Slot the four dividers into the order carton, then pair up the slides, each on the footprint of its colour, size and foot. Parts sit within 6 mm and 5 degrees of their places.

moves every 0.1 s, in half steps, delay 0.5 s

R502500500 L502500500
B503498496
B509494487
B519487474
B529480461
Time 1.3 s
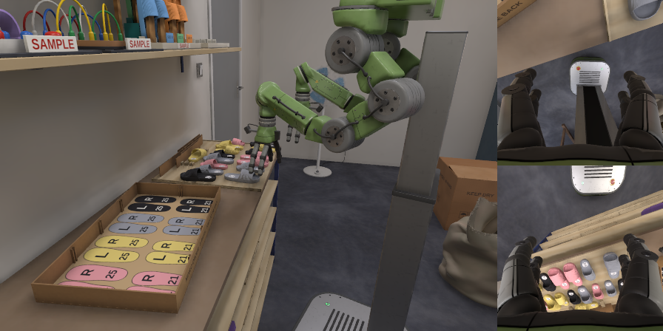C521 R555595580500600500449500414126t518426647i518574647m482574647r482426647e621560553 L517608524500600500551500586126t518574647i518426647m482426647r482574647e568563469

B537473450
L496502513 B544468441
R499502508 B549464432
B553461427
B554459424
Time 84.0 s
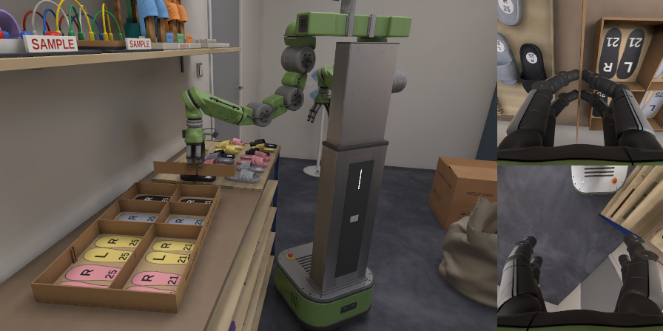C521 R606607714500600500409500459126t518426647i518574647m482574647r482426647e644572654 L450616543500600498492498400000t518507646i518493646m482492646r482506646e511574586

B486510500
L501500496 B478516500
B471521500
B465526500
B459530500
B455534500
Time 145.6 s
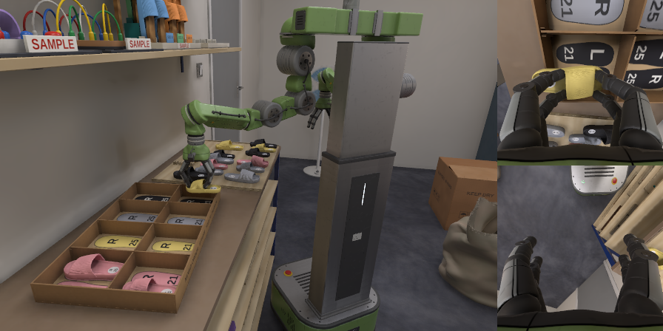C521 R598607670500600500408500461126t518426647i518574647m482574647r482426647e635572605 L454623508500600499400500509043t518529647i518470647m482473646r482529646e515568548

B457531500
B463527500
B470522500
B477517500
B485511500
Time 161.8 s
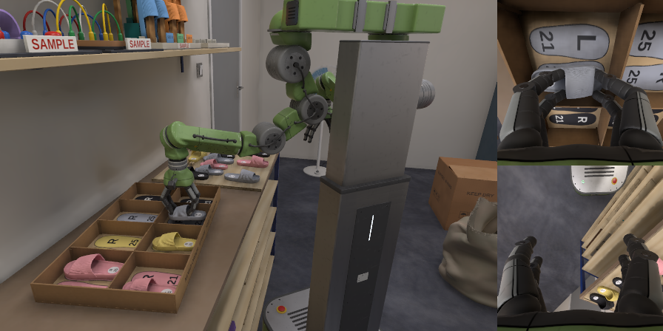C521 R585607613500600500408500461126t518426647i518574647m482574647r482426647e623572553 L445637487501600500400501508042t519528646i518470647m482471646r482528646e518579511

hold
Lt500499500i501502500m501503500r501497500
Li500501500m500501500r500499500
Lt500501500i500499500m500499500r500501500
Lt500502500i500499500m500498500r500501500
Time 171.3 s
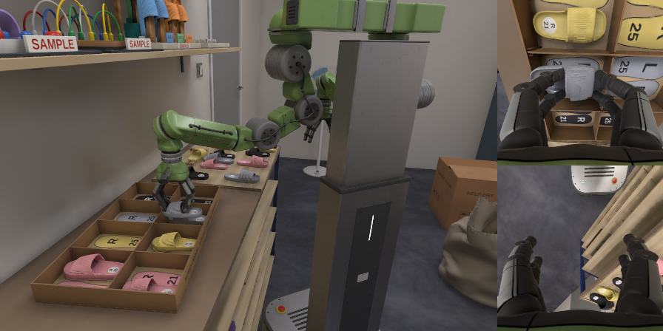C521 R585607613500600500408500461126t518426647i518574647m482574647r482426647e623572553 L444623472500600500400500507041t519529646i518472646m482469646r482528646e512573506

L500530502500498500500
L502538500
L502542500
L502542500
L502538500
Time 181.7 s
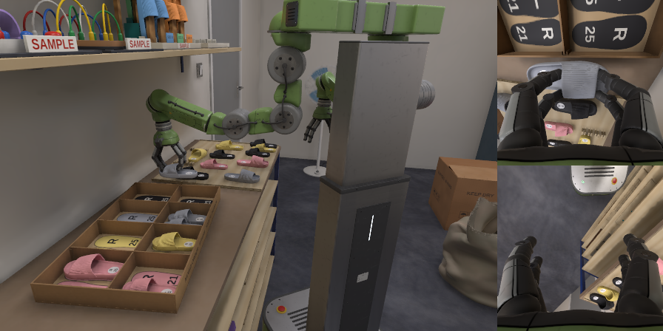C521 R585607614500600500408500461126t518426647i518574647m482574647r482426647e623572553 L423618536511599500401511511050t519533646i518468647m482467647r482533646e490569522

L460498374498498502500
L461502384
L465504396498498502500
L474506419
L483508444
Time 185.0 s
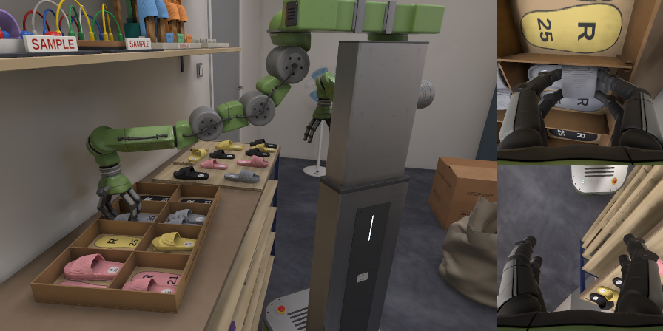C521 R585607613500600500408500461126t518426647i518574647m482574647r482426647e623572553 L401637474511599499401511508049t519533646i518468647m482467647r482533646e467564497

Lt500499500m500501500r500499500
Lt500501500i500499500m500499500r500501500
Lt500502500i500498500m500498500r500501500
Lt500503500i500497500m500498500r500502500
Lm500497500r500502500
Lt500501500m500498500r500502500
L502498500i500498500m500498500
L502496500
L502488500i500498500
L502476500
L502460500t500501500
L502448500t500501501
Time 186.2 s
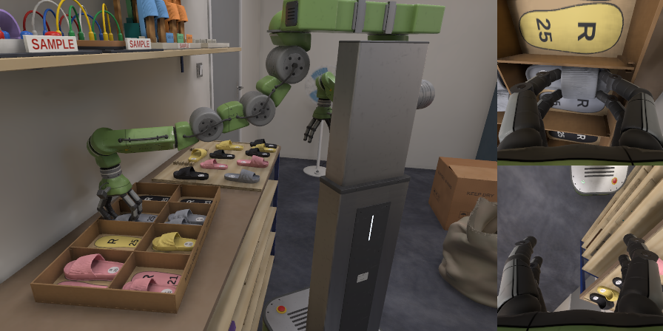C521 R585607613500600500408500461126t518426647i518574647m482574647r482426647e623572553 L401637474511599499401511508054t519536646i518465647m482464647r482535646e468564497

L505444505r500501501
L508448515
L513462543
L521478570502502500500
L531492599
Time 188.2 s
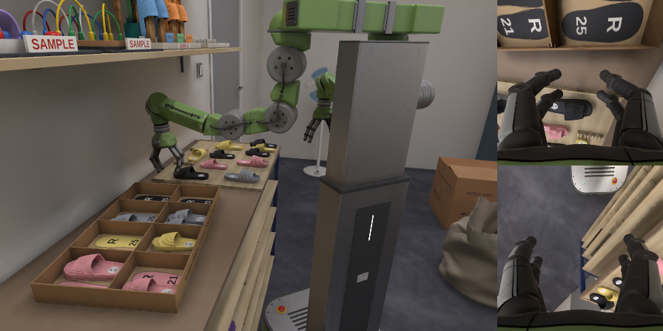C521 R585607614500600500408500461126t518426647i518574647m482574647r482426647e623572553 L423622554510599498401511514057t519537647i518464647m482464647r482537647e489572530

L510510531
L506506513
hold
hold
hold
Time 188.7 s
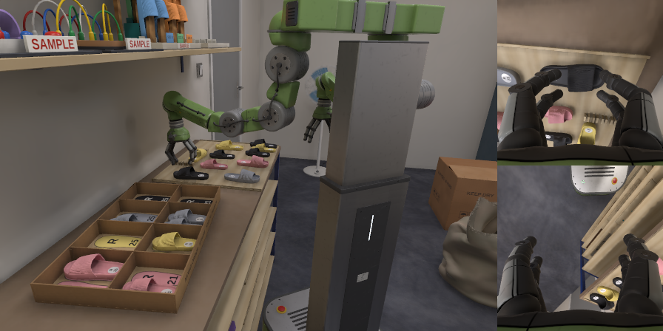C521 R585607614500600500408500461126t518426647i518574647m482574647r482426647e623572553 L430625578511599498402511515057t519537647i518464647m482464647r482537647e489573541

hold
hold
hold
hold
L503504496500500502500t500502500i500498500m500498500r500502500
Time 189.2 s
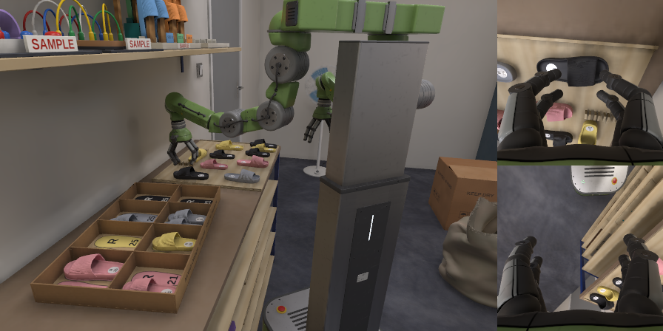C521 R585607614500600500408500461126t518426647i518574647m482574647r482426647e623572553 L430626580511599498402511515057t519537647i518464647m482464647r482537647e489573541

L503510496
L504518498
L502524500
L502530500
L502528498
L502522498
L502514498
L502506500
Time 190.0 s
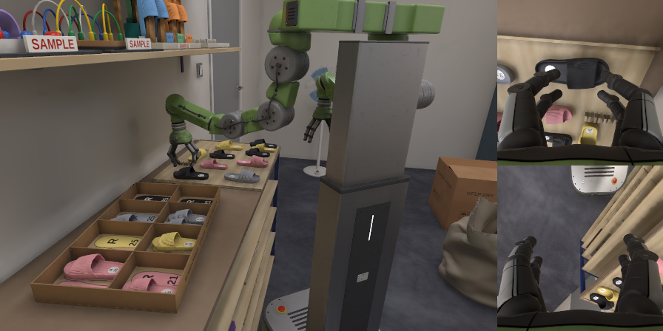C521 R585607614500600500408500461126t518426647i518574647m482574647r482426647e623572553 L431629580510599498402510515060t519538647i518462647m482462647r482538647e490576541

hold
hold
hold
Lt500495500i500505500m500505500r500495500
L502500498
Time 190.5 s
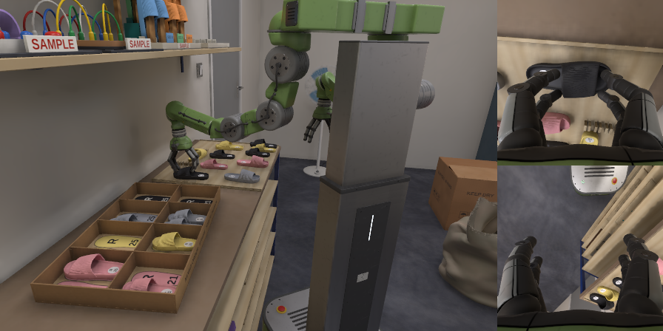C521 R585607614500600500408500461126t518426647i518574647m482574647r482426647e623572553 L430635580510599498402510515061t519538647i518462647m482462647r482538647e490578541

Lt500495500i500505500m500505500r500495500
Lt500499500i500501500m500501500r500499500
Lt500496499i500505499m500504499r500495499
L502496500
L502488500t500496499i500507499m500505499r500494499
L502476500
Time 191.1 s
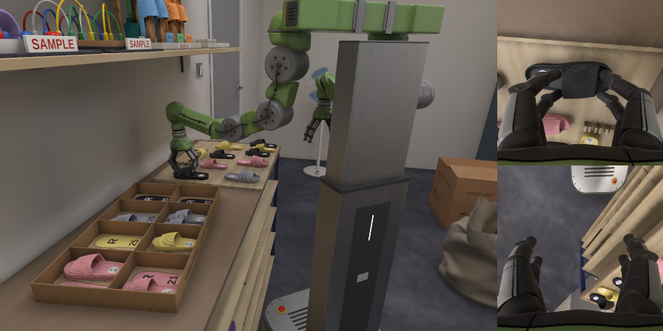C521 R585607614500600500408500461126t518426647i518574647m482574647r482426647e623572553 L430636580510599498402510515054t519535647i518465647m482465647r482535647e490578541

L504458498
L504444498
L502438498
L499440494
L491454475
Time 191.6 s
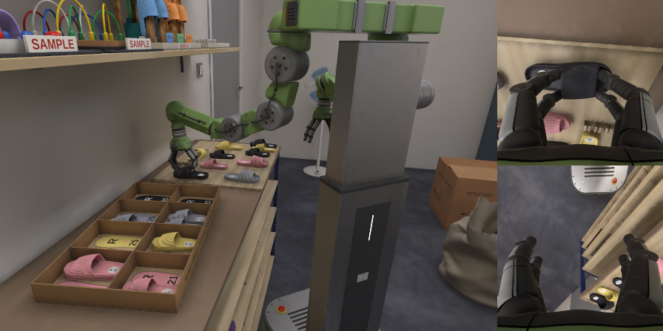C521 R585607614500600500408500461126t518426647i518574647m482574647r482426647e623572553 L430635580510599498402510515051t519533646i518466646m482467646r482533647e490578541

L480470454500498500500
L469484427
L458494405500496500500
L452500393500496498500
L450498391498496500500
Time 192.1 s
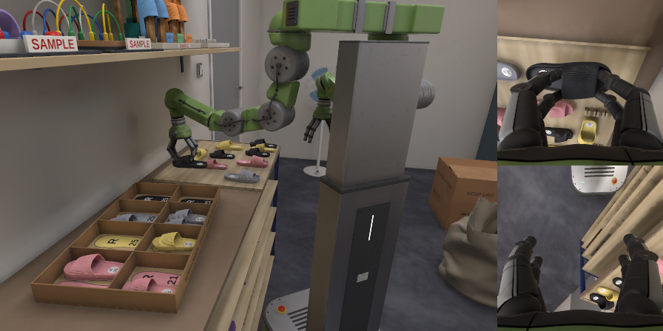C521 R585607614500600500408500461126t518426647i518574647m482574647r482426647e623572553 L430621579510600499402510515050t519533646i518467646m482468646r482533647e489572541

L452498391498494500500
L454498395
L457502403500496500500
L463504412
L471508431498496502500
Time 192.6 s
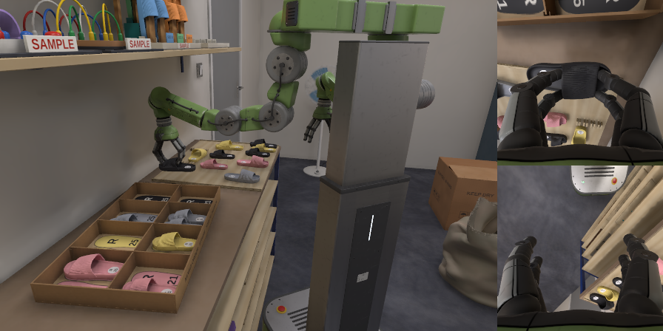C521 R585607613500600500408500461126t518426647i518574647m482574647r482426647e623572553 L418619554511599499401511512050t519533646i518467646m482468646r482533647e484569531

L480508452
L488506471
L496504486
L501502496
hold
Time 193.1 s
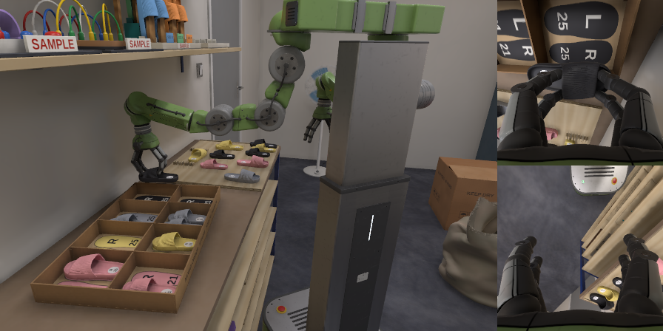C521 R585607613500600500408500461126t518426647i518574647m482574647r482426647e623572553 L407620530511599500401511508049t519533646i518467646m482468646r482533647e476566522

hold
hold
L502502500500498500500
L504510499
L504522499
L504532499500498500500
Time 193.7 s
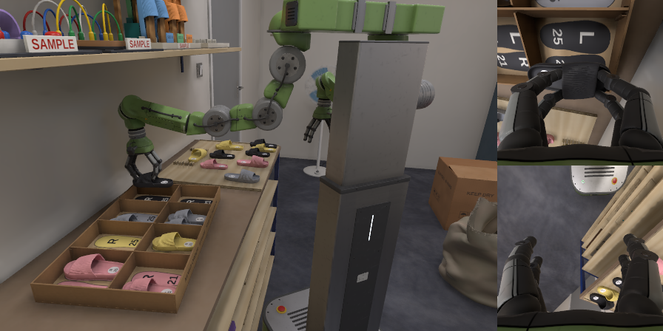C521 R585607614500600500408500461126t518426647i518574647m482574647r482426647e623572553 L405621526510599499401510508049t519533646i518468646m482469646r482532647e475567520

L502538500
L502540500
L504540499
L504536498
L504526498
L502514500
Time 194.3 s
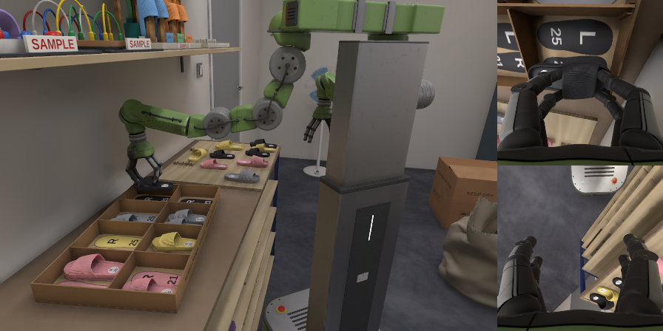C521 R585607614500600500408500461126t518426647i518574647m482574647r482426647e623572553 L405627527511599499401511506049t519533646i518468646m482469646r482532646e475570520

L502506500
hold
hold
hold
hold
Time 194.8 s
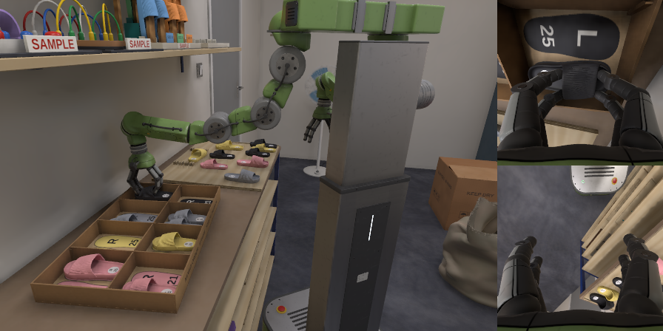C521 R585607614500600500408500461126t518426647i518574647m482574647r482426647e623572553 L405637526511599499401511506049t519533646i518468646m482469646r482532646e475573520

Lt500499500i500502500m500501500r500498500
Lt500501500i500500501m500499500r500500501
Li500499500r500501500
Lt500502500i500498500m500498500r500502500
Lt500502500i500498499m500497500r500502499
Lt500503500i500497500m500497500r500503500
Lt500502500
Lt500501500r500502500
L502492500
L502482500
L502468500m500498500
L502452498
L504444501502502500500
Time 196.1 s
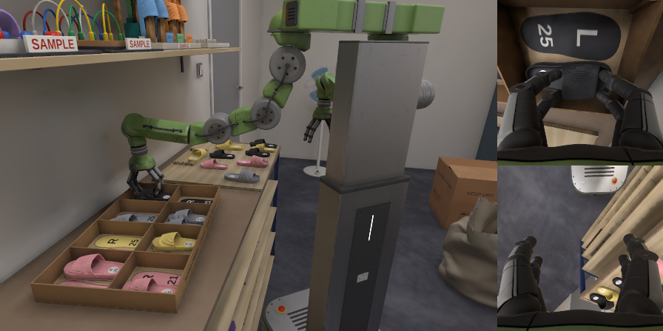C521 R585607614500600500408500461126t518426647i518574647m482574647r482426647e623572553 L405637526511599499401511506055t519536646i518465646m482466646r482535647e476573520

L505444507502506500500i500499500
L509456525500518500500t500501500
L515470553500534500500
L525486582500554500500
L530494605500568500500
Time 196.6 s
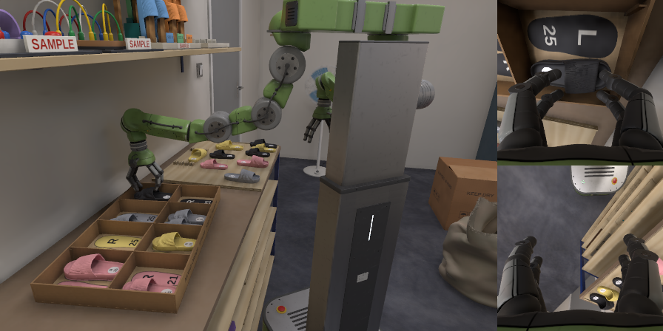C521 R585607614500600500408500461126t518426647i518574647m482574647r482426647e623572553 L405630527510599499401510506056t519536646i518464647m482464646r482537646e476570520

L533498619500576500500
L534498623500580500500
L536498620500580500500
L535496618500580500500
L535498618502580500500
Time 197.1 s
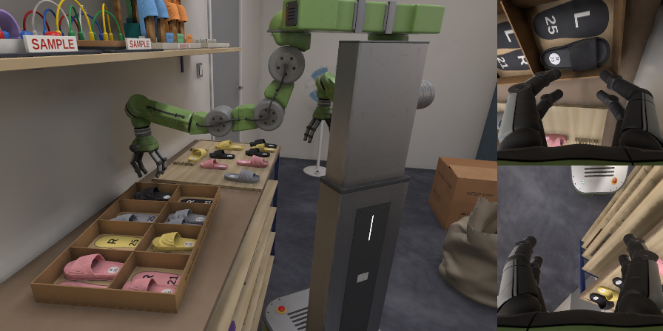C521 R585607614500600500408500461126t518426647i518574647m482574647r482426647e623572553 L409622540509599497407510536058t519537646i518463646m482464646r482537646e479567528

L534500621502580500500
L533504615502576500500
L530506605502568500500
L525512586502556500500
L520514564502544502500
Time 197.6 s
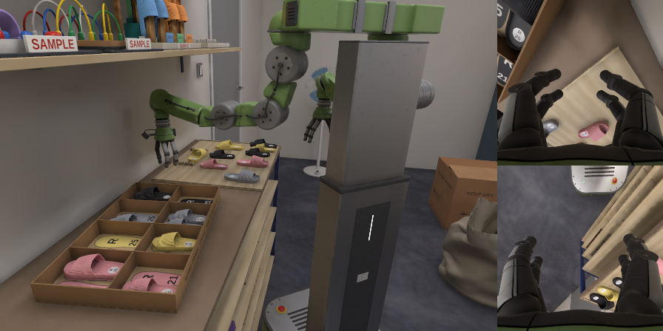C521 R585607614500600500408500461126t518426647i518574647m482574647r482426647e623572553 L417622571505599490454511588058t519537646i518463646m482464646r482537646e482564543

L513512541502528502500
L508508519502514502500
L505502505500506500500
L502500500500502500500
hold
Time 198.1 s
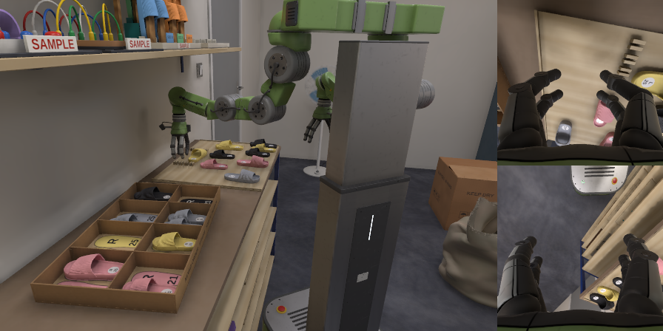C521 R585607614500600500408500461126t518426647i518574647m482574647r482426647e623572553 L424624597500599489510511599058t519537646i518463646m482464646r482537646e484561555

hold
hold
B503498500
B511492501
B522484501
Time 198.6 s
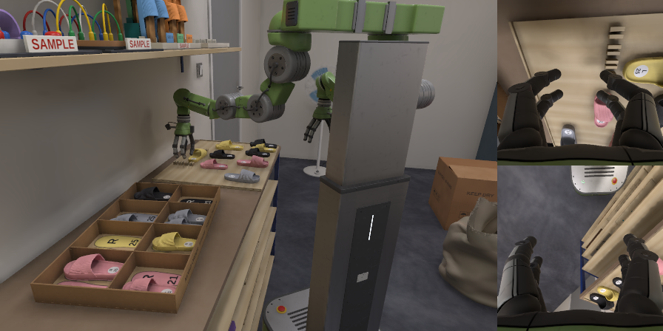C521 R585607614500600500408500461126t518426647i518574647m482574647r482426647e623572552 L425626603498599489524511596058t519537646i518463646m482464646r482537646e484561558

B533476502
B543470502
B549465503
B551463503
B550464503
B545468503
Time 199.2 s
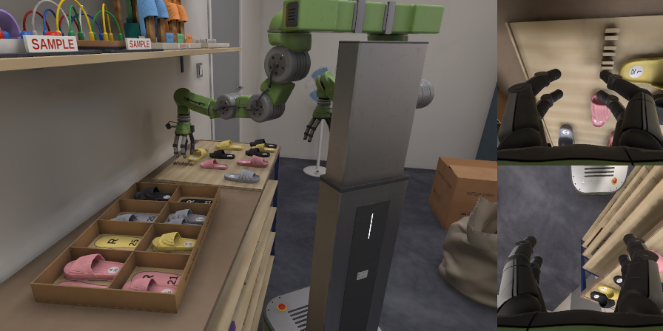C521 R586606619500600501408501460126t518426647i518574647m482574647r482426647e625572562 L426626608498600490524510597058t519537646i518463646m482464646r482537646e486561567

L501496490 B538473502
B529480502
B518487501
hold
hold
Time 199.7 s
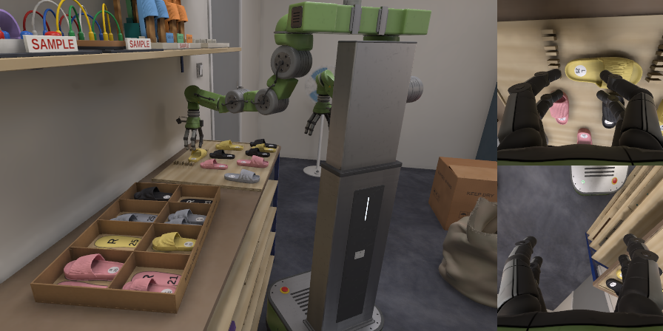C521 R592607652500600499409500460126t518426647i518574647m482574647r482426647e631572593 L432626640498599489523511597058t519537646i518463646m482464646r482537646e492561597

hold
hold
hold
hold
hold
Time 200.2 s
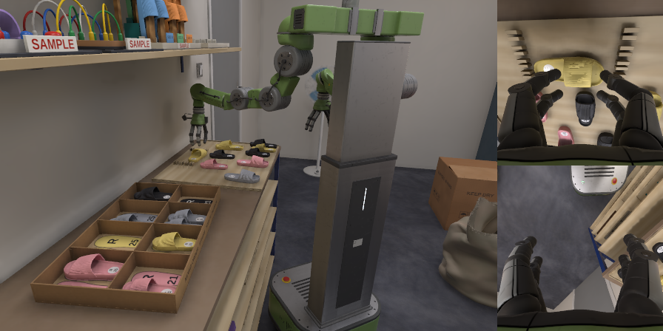C521 R595607665500600499409500459126t518426647i518574647m482574647r482426647e634572603 L435626651498599489522511597058t519537646i518463646m482464646r482537646e495561606

hold
hold
hold
L501502496t500501500i500498500m500498500r500502500
L502510498
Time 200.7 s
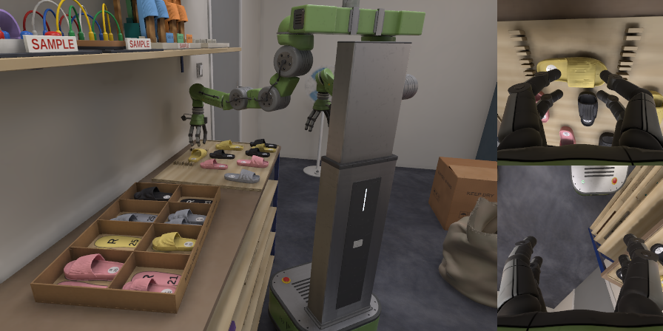C521 R594607664500600500409500459126t518426647i518574647m482574647r482426647e633572604 L434626650498599489522511597058t519537646i518463646m482464646r482537646e494561606

L504520498
L504526498
L503530496
L501528496
L502522498
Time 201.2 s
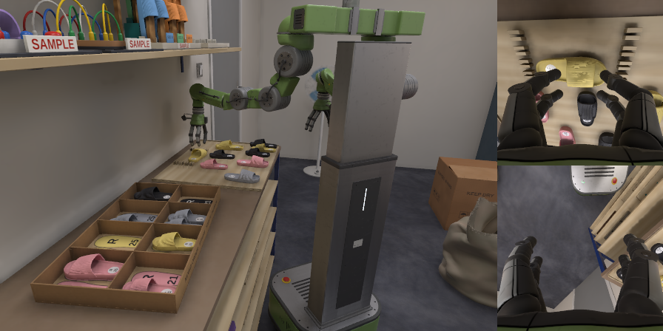C521 R594607664500600500409500459126t518426647i518574647m482574647r482426647e633572604 L434627650498599490522511597059t519537646i518463646m482463646r482537646e494561606

L502514500
hold
hold
hold
hold
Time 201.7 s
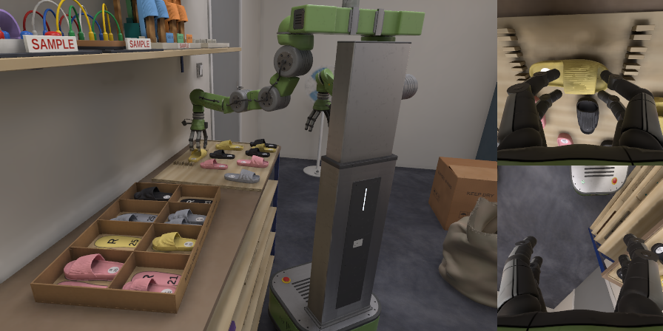C521 R594607664500600500409500459126t518426647i518574647m482574647r482426647e633572604 L435634650498599489522511597060t519538646i518462646m482462646r482538646e494564606

L502498498t500495500i500505500m500505500r500495500
L502500498
Li500505500r500495500
Lt500499500i500501500m500501500r500499500
Lt500497500i500505500m500505500r500495500
hold
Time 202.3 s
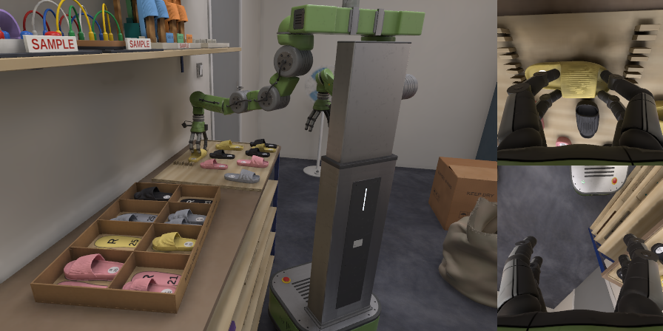C521 R594607664500600500409500459126t518426647i518574647m482574647r482426647e633572604 L435636650498599489522511597059t519537646i518462646m482463646r482538646e494565606

L502488500t500496500i500505499m500505500r500495499
L504476499
L504458499
L502444498
L501438496500498500500
L501440490500496500500
L498454470500490500500
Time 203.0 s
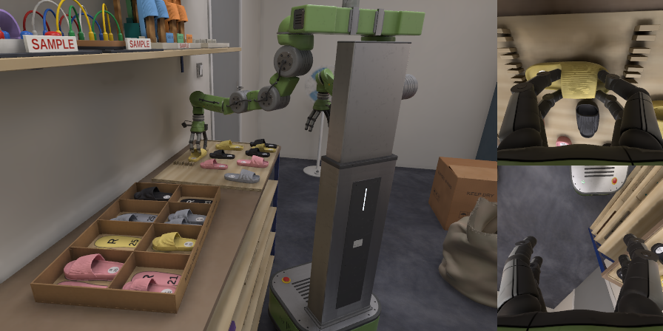C521 R594607664500600500409500459126t518426647i518574647m482574647r482426647e633572604 L434634650498599490522511597051t519533647i518467647m482467646r482533647e494565606

L495470446500480500500
L489486415500468500500
L484492389498458500500
L482498377498454498500
L482498375498452498500
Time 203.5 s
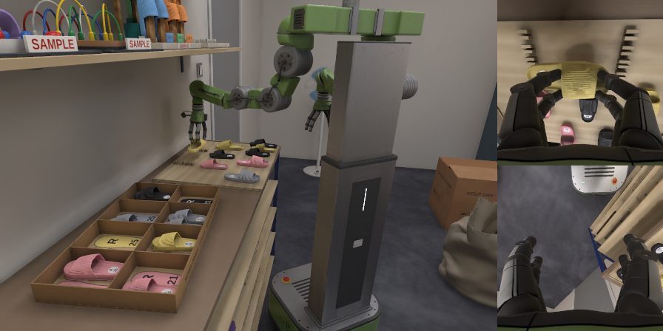C521 R594607664500600500409500459126t518426647i518574647m482574647r482426647e633572604 L434621649498599490520510597050t519533647i518467646m482467646r482533646e495560605

L484500373498450500500
L484498375500452500500
L484498373500452500500
L482498371498452498500
L482498375498452498500
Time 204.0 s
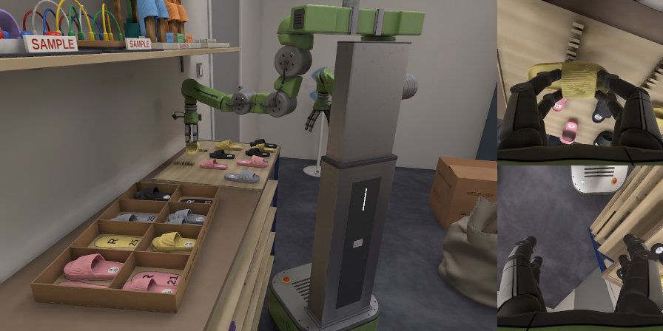C521 R594607664500600500409500459126t518426647i518574647m482574647r482426647e633572604 L430618620502599490483510598050t519532647i518467646m482467646r482533646e496564590

L482498375498452500500
L484498375498452500500
L484496373498452500500
L484496373498452500500
L484498375498452500500
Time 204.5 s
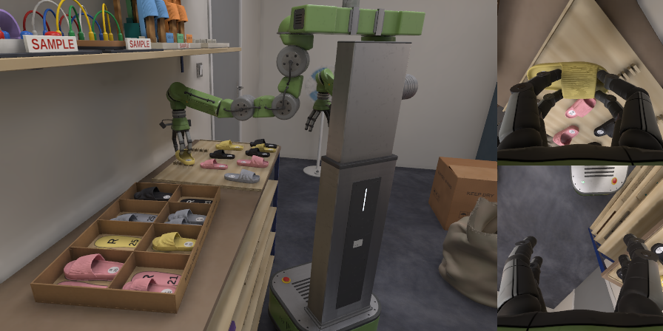C521 R594607664500600500409500459126t518426647i518574647m482574647r482426647e633572604 L425618590506599492446510584049t519532647i518467646m482468646r482533646e496566578

L484498375498452500500
L484498375498454502500
L485502385500458502500
L487504399498462500500
L492506420498470500500
